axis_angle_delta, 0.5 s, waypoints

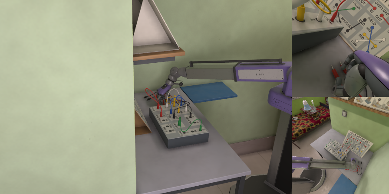R 402 -728 818, -3 1 -100, 99 -13 -3, 9, tips 18 28 104, 18 67 105, 6 36 87, -9 31 79, -18 32 70. Base. Camera 1702 817 1928, -53 -71 -47, -80 60 0

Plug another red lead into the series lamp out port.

position: 0.0 0.3 -2.2; rotation: 0.11 0.00 -0.99 0.5; gripper: 0.9; thumb: 0.0 -0.1 0.0; index: 0.0 0.0 0.0; middle: 0.0 0.0 0.0; ring: 0.0 0.0 -0.1; little: 0.0 0.0 0.1
base: 0.0 0.0 0.0
